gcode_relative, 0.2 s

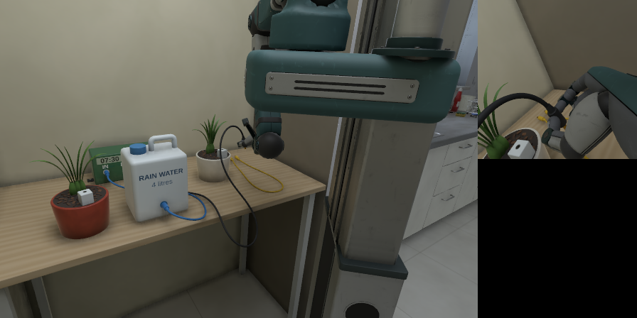R 225 -381 166, 76 -50 -42, -50 -86 11, 2, tips 18 34 106, 19 57 109, 7 45 63. Base. Camera 86 575 466, 14 -92 -35, -98 -17 4

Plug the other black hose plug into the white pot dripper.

G91 G1 X7.7 Y8.6 Z4.9 A0.3 B-5.5 C0.1 S0.0
